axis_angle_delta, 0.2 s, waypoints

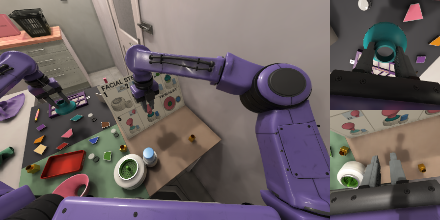R 450 91 202, 0 0 -100, 59 -81 0, 22. L 499 551 157, 0 0 -100, -74 68 0, 41. Base. Camera 127 3 569, 64 2 -77, 4 -100 0

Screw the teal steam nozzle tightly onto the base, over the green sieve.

right position: 0.0 0.0 0.0
left position: 0.6 -5.6 1.1; rotation: 0.00 0.00 1.00 19.0; gripper: 3.4
base: 0.0 0.0 0.0
